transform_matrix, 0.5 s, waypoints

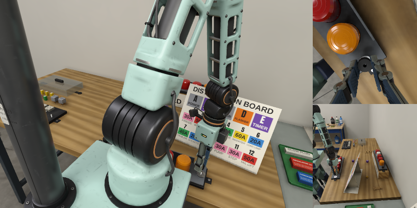R 279 -125 67, -1 0 -100, 95 -32 -1, 24. Base. Camera -225 -112 558, 82 28 -49, 36 -93 8
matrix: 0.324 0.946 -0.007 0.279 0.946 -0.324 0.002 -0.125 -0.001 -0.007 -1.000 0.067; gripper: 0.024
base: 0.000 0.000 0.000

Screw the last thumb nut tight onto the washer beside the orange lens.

matrix: 0.324 0.946 -0.007 0.276 0.946 -0.324 0.001 -0.133 -0.001 -0.007 -1.000 0.052; gripper: 0.020
